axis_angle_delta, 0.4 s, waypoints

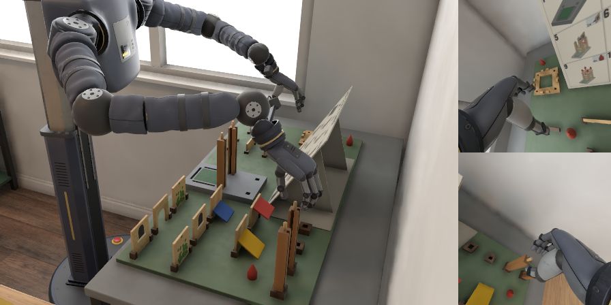R 660 -447 223, 0 0 -100, 98 -21 0, 35, tips 15 22 124, 21 71 125, 4 72 125, -13 72 122, -28 74 109. L 600 239 134, 0 -1 -100, -97 -26 0, 88, tips 15 5 125, 21 -97 127, 4 -99 125, -12 -100 122, -28 -100 105. Base. Camera 648 -1292 784, -14 87 -48, 99 17 2

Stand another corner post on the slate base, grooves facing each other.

right position: 0.0 -0.1 -4.5; rotation: -0.02 0.01 -1.00 0.5; thumb: 0.0 0.0 0.0; index: 0.0 0.0 0.0; middle: 0.0 0.0 0.0; ring: 0.0 0.0 0.0; little: 0.0 0.0 0.0
left position: 0.0 0.0 0.0; gripper: 8.9; thumb: 0.0 0.0 0.0; index: 0.0 -0.4 -0.2; middle: 0.0 -0.1 0.0; ring: 0.0 -0.1 0.0; little: 0.0 -0.1 0.0
base: 0.0 0.0 0.0
